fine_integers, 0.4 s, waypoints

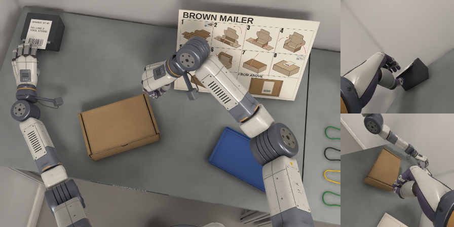R 559 127 174, 1 1 -100, -23 97 0, 0, tips 14 41 124, 21 51 126, 4 50 125, -13 51 122, -27 53 109. L 723 565 82, 84 18 -52, -53 3 -85, 26, tips 15 -26 124, 21 -67 125, 4 -68 126, -13 -68 121, -28 -70 109. Camera 119 49 1245, 33 3 -94, 6 -100 -1
55918,12714,17400,-3590,31078,64,0,1444,4105,12369,2094,5093,12578,364,4981,12489,-1254,5114,12178,-2745,5295,10947,72327,56547,8220,-16067,15044,-7096,2625,1509,-2606,12446,2104,-6701,12550,399,-6760,12570,-1266,-6813,12141,-2756,-6988,10902

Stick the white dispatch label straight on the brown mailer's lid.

56017,12711,17332,-3615,31086,68,0,1587,4461,12257,2087,4781,12470,388,4910,12472,-1253,5166,12176,-2703,5319,10940,75243,57163,7633,-16088,15053,-7066,2604,1469,-2651,12388,2104,-6776,12529,399,-6842,12570,-1268,-6808,12145,-2739,-6981,10870
